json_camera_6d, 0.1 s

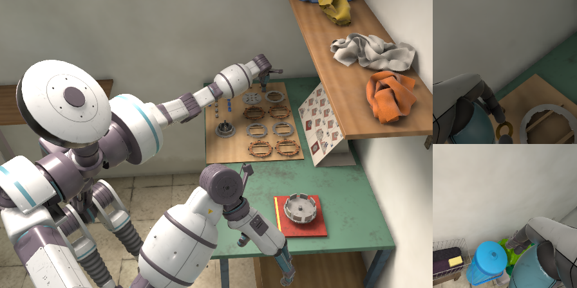R 120 286 983, 4 72 70, 75 44 -50, 119, tips 21 -14 152, 30 130 154, 6 130 155. L 260 -309 2155, 5 72 70, -8 70 -71, 11, tips 25 -34 134, 26 -77 135, 9 -55 81. Base. Camera 1351, -4 -72 -69
{"right": {"position": [0.120, 0.286, 0.983], "rotation": [0.659, -0.545, 0.518, 0.751, 0.438, -0.495], "gripper": 0.119, "thumb": [0.021, -0.014, 0.152], "index": [0.030, 0.130, 0.154], "middle": [0.006, 0.130, 0.155]}, "left": {"position": [0.260, -0.309, 2.155], "rotation": [0.996, 0.022, -0.089, -0.079, 0.698, -0.712], "gripper": 0.011, "thumb": [0.025, -0.034, 0.134], "index": [0.026, -0.077, 0.135], "middle": [0.009, -0.055, 0.081]}, "base": [0.000, 0.000, 0.000]}

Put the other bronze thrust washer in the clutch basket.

{"right": {"position": [0.120, 0.286, 0.983], "rotation": [0.659, -0.546, 0.517, 0.751, 0.437, -0.496], "gripper": 0.119, "thumb": [0.021, -0.014, 0.152], "index": [0.030, 0.130, 0.154], "middle": [0.006, 0.130, 0.155]}, "left": {"position": [0.265, -0.272, 2.111], "rotation": [0.982, 0.088, -0.166, -0.182, 0.675, -0.715], "gripper": 0.000, "thumb": [0.024, -0.035, 0.132], "index": [0.027, -0.072, 0.134], "middle": [0.009, -0.055, 0.080]}, "base": [0.000, 0.000, 0.000]}
